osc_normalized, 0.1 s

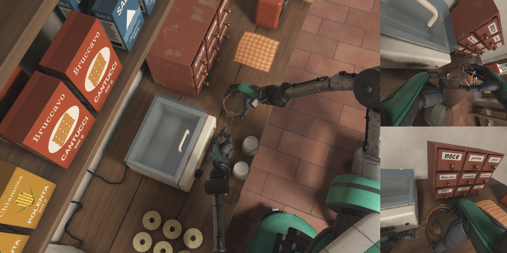R 477 -437 96, 29 37 -89, 80 -60 1, 83, tips 16 -1 125, 22 97 125, 5 96 125, -12 93 121, -27 93 108. L 428 -326 83, -44 -87 -20, -79 28 54, 0, tips 33 -78 95, 29 -110 122, 5 -41 64, -10 -37 59, -22 -37 55. Camera 334 79 1305, 21 -29 -93, -92 -39 -8

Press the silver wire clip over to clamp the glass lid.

[0.000, 0.000, 0.000, 0.000, 0.000, 0.000, -0.42, 0.000, 0.000, 0.000, 0.000, 0.000, 0.000, 0.000, 0.000, 0.000, 0.000, 0.000, 0.000, 0.000, 0.000, 0.000, -0.002, -0.027, 0.009, 0.000, 0.000, 0.000, 1.00, 0.000, 0.000, 0.000, 0.000, 0.000, 0.000, 0.000, 0.000, 0.000, 0.000, 0.000, 0.000, 0.000, 0.000, 0.000]
